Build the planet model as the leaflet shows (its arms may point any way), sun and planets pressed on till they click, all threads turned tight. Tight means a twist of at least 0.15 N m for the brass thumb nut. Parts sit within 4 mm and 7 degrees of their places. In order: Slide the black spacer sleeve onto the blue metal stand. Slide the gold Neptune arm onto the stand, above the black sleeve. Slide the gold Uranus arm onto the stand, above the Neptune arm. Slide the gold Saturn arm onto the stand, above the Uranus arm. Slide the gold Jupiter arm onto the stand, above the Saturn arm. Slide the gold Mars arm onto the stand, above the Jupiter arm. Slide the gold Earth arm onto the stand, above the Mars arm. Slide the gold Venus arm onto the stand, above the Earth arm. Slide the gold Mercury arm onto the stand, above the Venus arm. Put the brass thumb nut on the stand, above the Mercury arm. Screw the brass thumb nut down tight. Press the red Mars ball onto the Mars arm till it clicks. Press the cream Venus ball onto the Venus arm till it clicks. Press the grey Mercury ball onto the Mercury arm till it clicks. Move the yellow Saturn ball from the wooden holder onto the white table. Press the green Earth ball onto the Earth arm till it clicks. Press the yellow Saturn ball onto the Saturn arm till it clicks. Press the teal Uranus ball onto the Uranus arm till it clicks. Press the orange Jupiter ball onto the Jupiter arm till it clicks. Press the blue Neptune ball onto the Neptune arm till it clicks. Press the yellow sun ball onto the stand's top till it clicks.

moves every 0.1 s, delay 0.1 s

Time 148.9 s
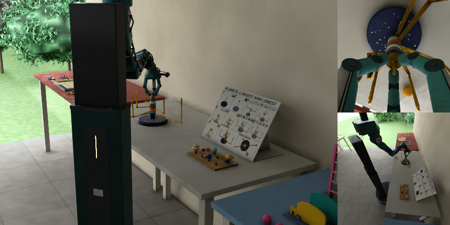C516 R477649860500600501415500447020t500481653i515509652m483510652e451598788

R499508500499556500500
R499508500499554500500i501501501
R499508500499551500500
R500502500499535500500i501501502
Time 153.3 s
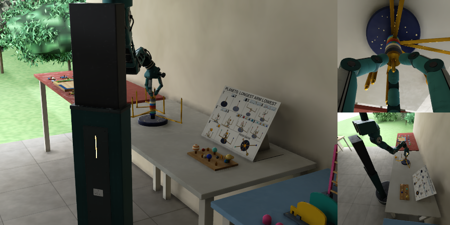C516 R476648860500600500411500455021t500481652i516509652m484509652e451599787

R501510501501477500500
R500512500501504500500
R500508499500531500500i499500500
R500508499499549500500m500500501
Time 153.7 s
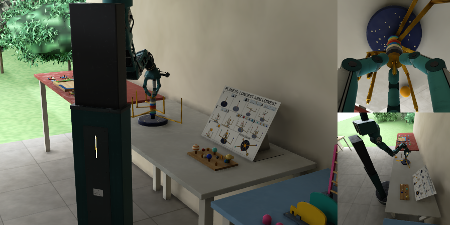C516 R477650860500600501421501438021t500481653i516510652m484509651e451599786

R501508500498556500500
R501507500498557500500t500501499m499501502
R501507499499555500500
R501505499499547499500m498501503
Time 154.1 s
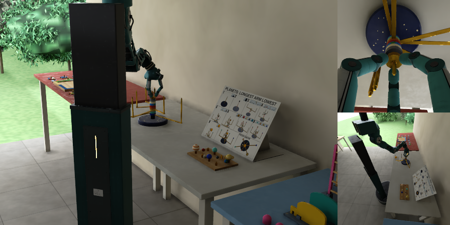C516 R476650861499600501401499513020t500481653i517510652m485508651e451587799

R501499499498527499500i498499500
R501494499498503499500t500502500
R501495499499475500500i498499500m498501502
R500497499499454500500t500500501m499500500
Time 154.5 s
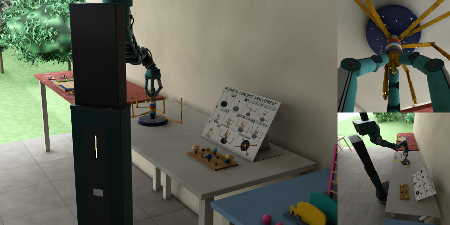C516 R477649861500600500407500536020t500482652i515509652m484509654e451586800

R500499497500446500500t500499500i501500500m501500499
R500499498500445500500
R501500499500445499500
R501501501501451499500
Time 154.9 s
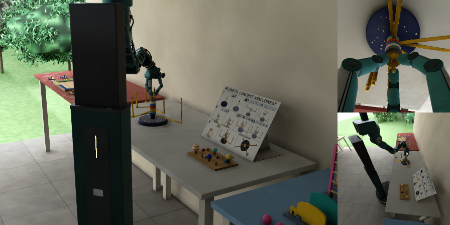C516 R476648860499600499409499459020t500482652i516509652m484509653e451598787

R501501500501472500500
hold
R500500500500499500500
hold
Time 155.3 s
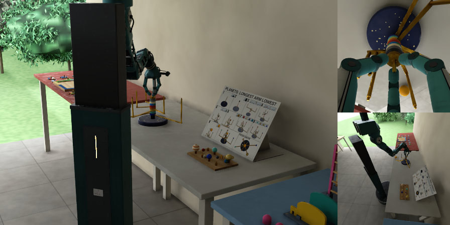C516 R477648860500600500429500430020t500481652i516509652m484509653e452601784

R500500500
R500502499
R500508499
R500512499500507500500
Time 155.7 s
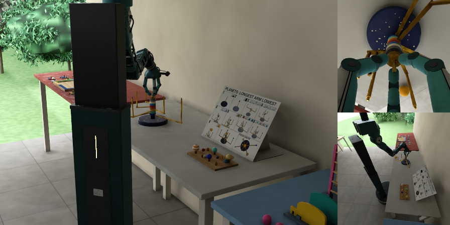C516 R477649860500600500429500430020t500481652i516509652m484509653e452601784

R500509499500527500500
R500509499499546501500
R501508500499555500500
R501508500498556500500
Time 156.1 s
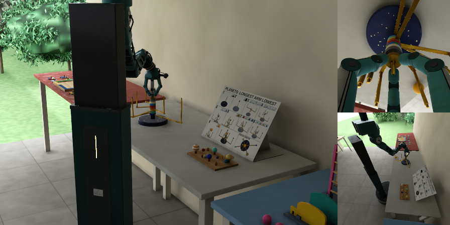C516 R476650860499600501405499469020t500481652i516509652m485508651e451595791

R501508500498555500500t500501500m498501501
R501506499498549500500m497502502
R501501499498531499500
R501495499498508499500m497502503
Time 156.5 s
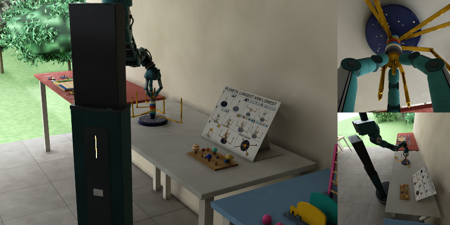C516 R476650860499600501409499540020t500481652i516509652m485509651e452582803

R500495500499480500500
R500497499500457500500m500500501
R500499497500446500500m502499499
R500499498501444500500
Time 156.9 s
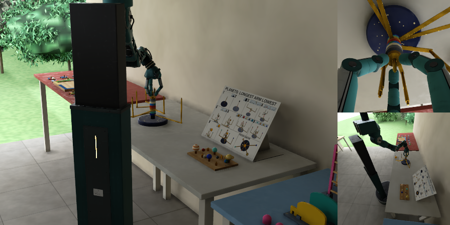C516 R477649860500600500400500503021t500482652i516509652m483510654e451593794

R501500500501444500500
R501502501500448500500
R501507500500468499500
R500511500501492500500
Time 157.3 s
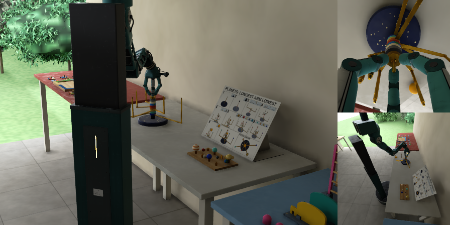C516 R477649861500600499426500433020t500482652i516509652m484509653e452601784

R499509499500521501500
R500509498499544501500
R500508499499555500500m499501501
R500508499498557499500t500499500
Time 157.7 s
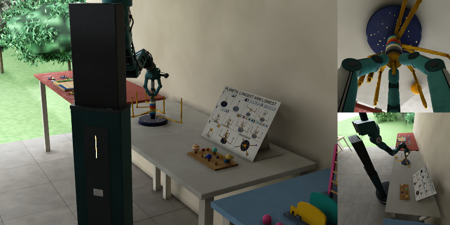C516 R476650860499600501407499464019t500482652i516509652m485508651e451596791

R500508499498555499500
R500507499498552500500m498501502
R501502499498536500500m497502503
R501496499498514499500
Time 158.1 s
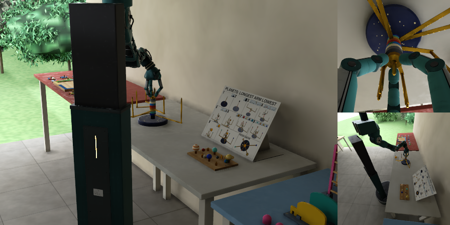C516 R477650860499600501408499539020t500481652i516509652m485508651e452582803

R500495499499485499500
R499496499500461500500
R500498497500448500500m501500499
R501499498500445499500
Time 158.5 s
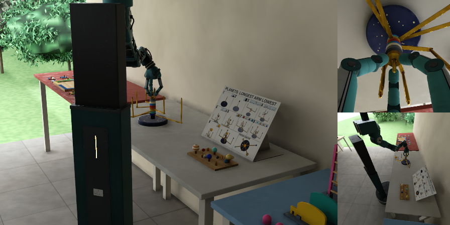C516 R476648861499600500400499507021t500481652i516509652m483510654e451592795

R501500499500445499500
R501501500500446500500
R501506500500462500500
R501512500501486500500
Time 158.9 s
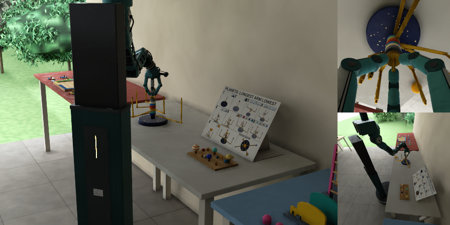C516 R477648860500600499424500435021t500481652i516509652m484509653e452600784

R500510499501516500500
R500508498500541500500
R500508500498554500500
R501507500498557500500t500501500
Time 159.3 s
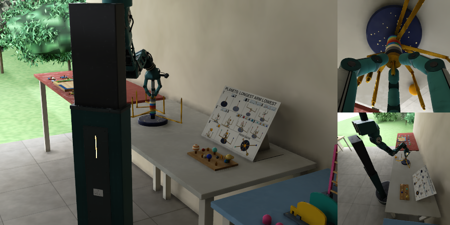C516 R476650860499600501408500461020t500481652i516509652m485509651e451596790

R501507500499555500500
R501507499499553500500m498501502
R501502499498540499500
R501496499498519499500t500502500i498499500m497502503
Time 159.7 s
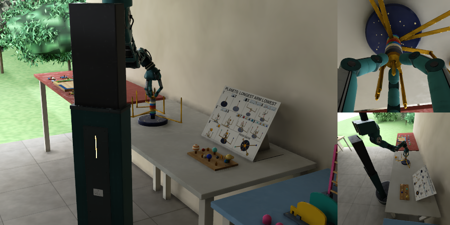C516 R476650861499600502407499536020t500481652i517510652m485508651e452583803

R501494499498491500500
R501495499499465500500t500501500m499500500
R500498498500450500500t500499500i501500500m501499499
R500499498500445499500t500499500
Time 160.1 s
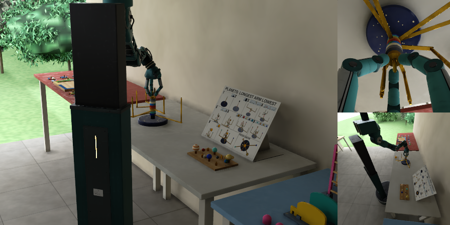C516 R477649861499600500401499511020t500483652i515509652m483510653e451592795

R501500499500445499500
R501501500500444500500
R501505500501459500500
R501510500501481500500
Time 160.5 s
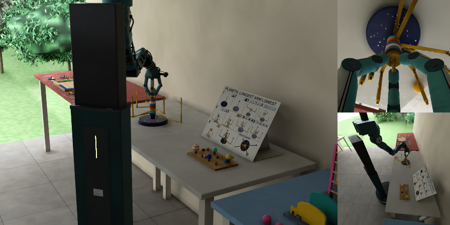C516 R477649860500600499423500436021t500482652i516509653m484509653e452600784

R500511499500510500500
R500508498499537500500
R500508499499552500500i499500500
R501508500499556500500
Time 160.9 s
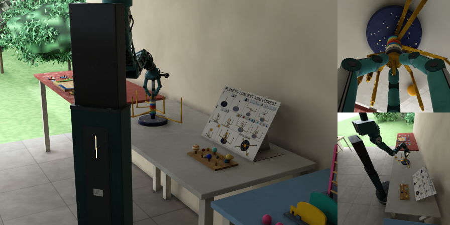C516 R476650860500600501410500457020t500481653i517510652m485509651e451597790

R501507499499556500500
R501507499498554500500t500501500m498501502
R501504499498543500500i498499500
R501497499498524499500m498501503
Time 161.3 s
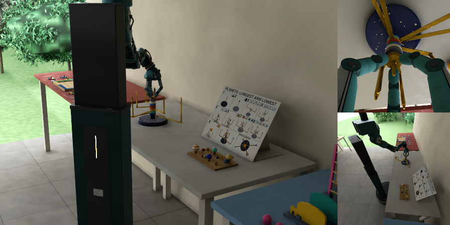C516 R476650861499600502403499525020t500481653i517510653m485508651e451587800

R501494499498498499500m498501503
R500495500499470500500
R500498498500451500500m500500499
R500498497500445499500i501500500m501499498
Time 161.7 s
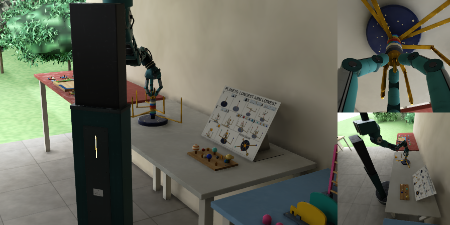C516 R477649861499600500403499525020t500482653i515509653m483510654e451587800

R501499498500445499500
R501501500500445500500
R501501501501455500500
R501500500501476500500
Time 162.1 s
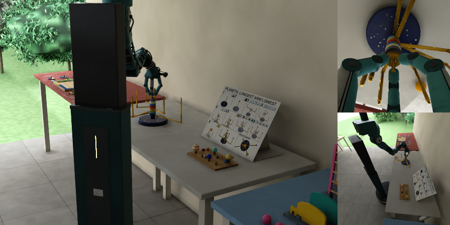C516 R476648860500600499416499446020t500482653i516509653m484509652e451599787

hold
hold
hold
hold
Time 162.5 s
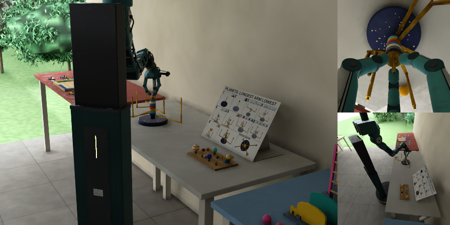C516 R477648860500600500429500430020t500482653i516509653m484509652e452601784

R501507500
R501513500499504500500
R500511500499523500500
R500509500499543500500
